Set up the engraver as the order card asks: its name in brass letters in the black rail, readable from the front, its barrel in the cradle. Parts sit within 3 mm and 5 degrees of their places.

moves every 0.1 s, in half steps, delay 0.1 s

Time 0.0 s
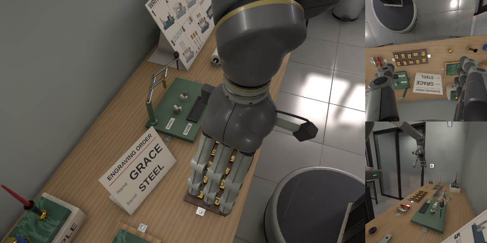C552 R519611311500600500446500416152t500408676i530590678m500590678r470590678e604514354

hold
Ri500503499r500503499
Ri500513494r500513494
Ri500520490r500520490
Ri500528482r500528482
Ri500522485r500522485
Ri500515489r500515489
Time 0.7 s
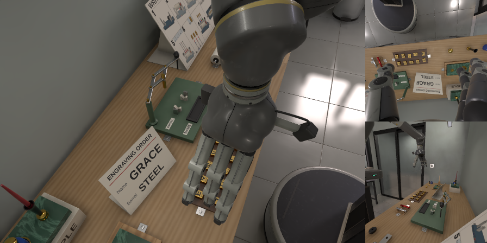C552 R519611311500600500446500416152t500407676i530618663m500590678r470618663e604514354

Ri500507494r500507494
hold
Rt500501500m500499500
R504506508500506500500t500509500m500491500
R509518520500514500500t500512500m500488500
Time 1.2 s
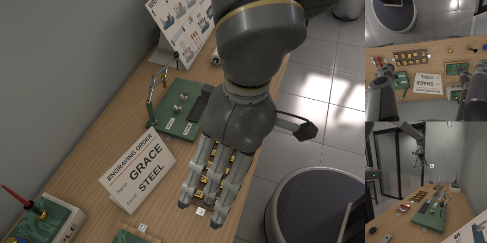C552 R520612312500600500444500417152t500410676i530621661m500587679r470621661e604514355

R513530531500536500500t500511500m500489500
R516538537500566500500t500509499m500490499
R516538534500586500500t500508499m500489499
R514534530500592500500t500507500m500489500
R514532527500592500500t500506500m500488500
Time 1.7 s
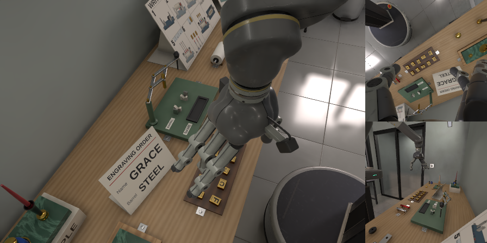C552 R523621321500600500406500466120t500425676i530620661m500568678r470620661e607513355

R513534529500592500500t500507500m500488500
R511534527500592500500t500508500m500488500
R511534525500592500500t500508500m500488500
R512536523500592500500t500509500m500488499
R512536523502590501500t500509500m500488494
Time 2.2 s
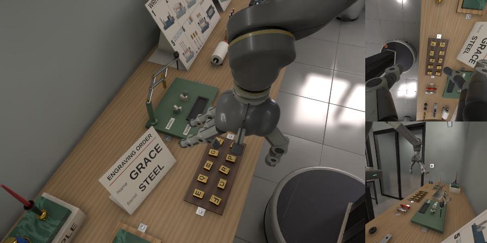C552 R527631328501600500415501553093t500435676i530620661m500551678r470620661e608512353

R511536525502590501500t500509499m500488488
R511538522500592500500t500510500m500487484
R509540520499592502500t500510500m500489488
R508540519500592500500t500510499m500489493
R509542518500592500500t500511492m500491498
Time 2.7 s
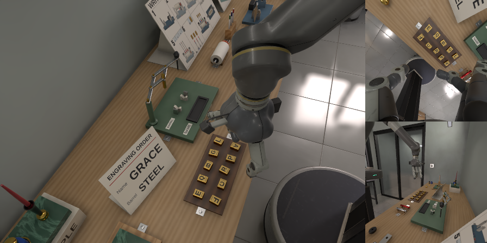C552 R529642334501600500488500599060t500448676i530620661m500531661r470620661e606514350

R509550520502590501500t500512487m500494499
R509548520502568501500t500512484m500496500
R509540515500536500500t500512488
R505526509500514500500t500509493
Rt500507498
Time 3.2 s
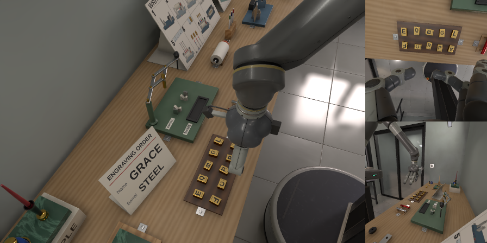C552 R531654338501600500539500592035t500467658i530620661m500525660r470620661e602516347

Rt500506500
Rt500501502
Rt500504500i500505496r500505496
R494506508500506500500
R485516519502514501500
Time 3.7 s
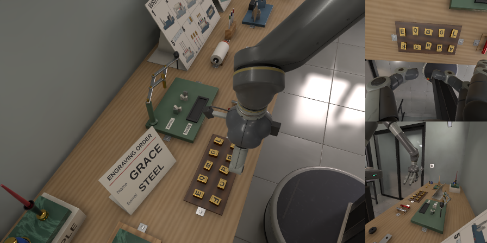C552 R531654339501600500541500591029t500472658i530623658m500524660r470623658e602517347

R477526531502538501500
R472532537500568500500
R470532540501586498500
R470532540501592498500
R470534540501592498500
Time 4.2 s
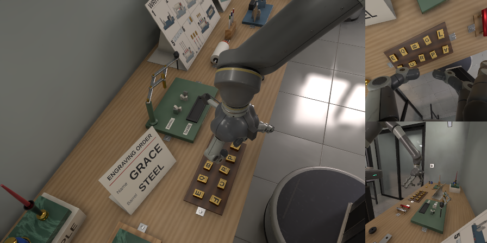C552 R523662349502600501588498548028t500473658i530625657m500524660r470625657e592524343

R471536538501592498500
R472540537501588498500
R474546535500584500500e459548471
R481546529500564500500e465550461
R489540517502532501500e475542464
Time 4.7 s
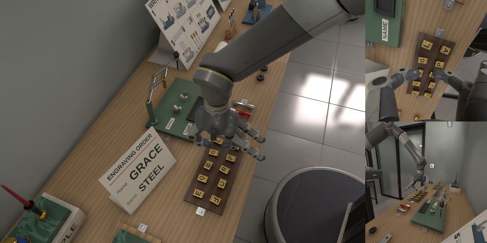C552 R516674358504600498596496471028t500474658i530625657m500524660r470625657e581537335

R495524506e487524479
R500508503e496508492
hold
R500500500500500500500
hold
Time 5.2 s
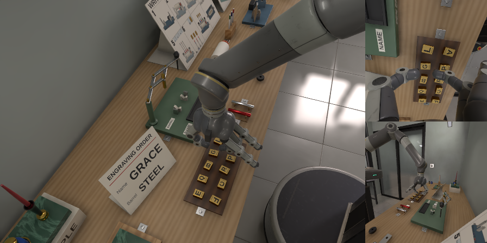C552 R515677359503600499594496467028t500474658i530625657m500524660r470625657e579540332

hold
R503510500
R503526500
R500534500
R500530500
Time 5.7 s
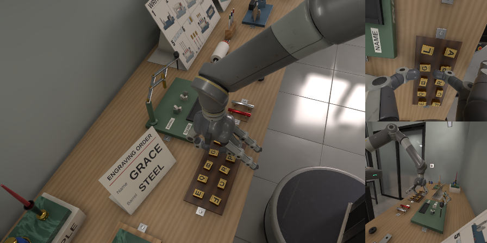C552 R515682359504600499594496467028t500474658i530625657m500524660r470625657e577543332

R500520500
hold
hold
hold
Rt500499500m500499500
Rt500508500m500495500
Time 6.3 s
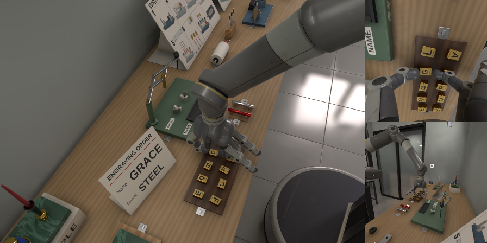C552 R515685359503600499594496467027t500473658i530625657m500524660r470625657e576544332

Rt500509500
Rt500504500m500495500
Rt500498500i500499501m500498499r500499501
Rt500499498i500496503m500495497r500496503
Ri500493506r500493506
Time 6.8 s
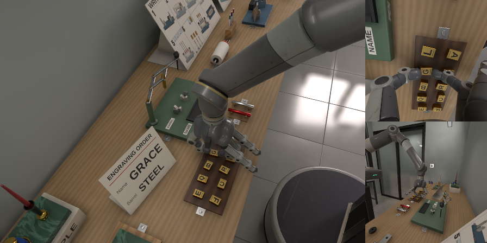C552 R515684359503600499594496467021t500477658i530624658m500521660r470624658e576544332

R500492500t500502499i500493506r500493506
R500478500i500492506m500497499r500492506
R498456506i500492506r500492506
R494438516500502500500
R483444543500504500500i500493504m500496499r500493504
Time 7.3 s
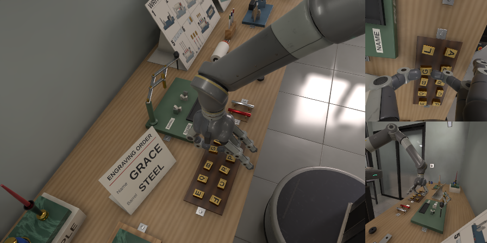C552 R515676361503600499594497467020t500477658i530613667m500520659r470613667e579539333

R469468573500506503500
R457488596500506503500i500495503r500495503
R454496602502506501500
R461500595502506501500
R467504581500504503500
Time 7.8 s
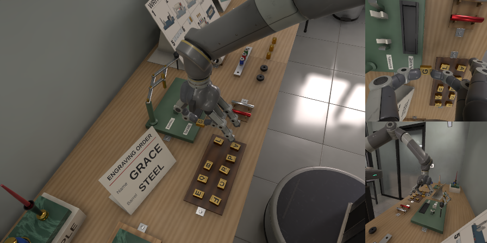C552 R504671384502600500592498461020t500476658i530606670m500520660r470606670e572544345

R474508559
R485512537
R493510515
R499506504
hold
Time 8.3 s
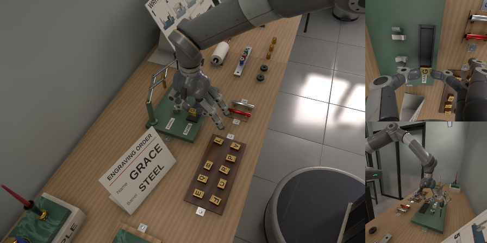C552 R500674394501600500592499461020t500476658i530606671m500520660r470606671e568548350

hold
hold
R500508503
R501516506
R502520507500502500500
R502520504
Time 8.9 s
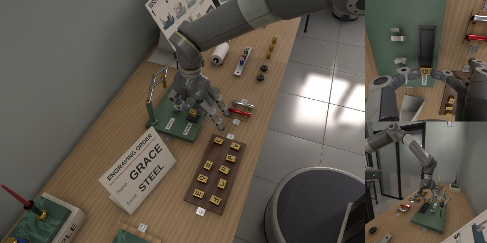C552 R500676395501600500592499461020t500476658i530606671m500520660r470606671e567550351

R500516500
R498510499
R498506499
R498506499
hold
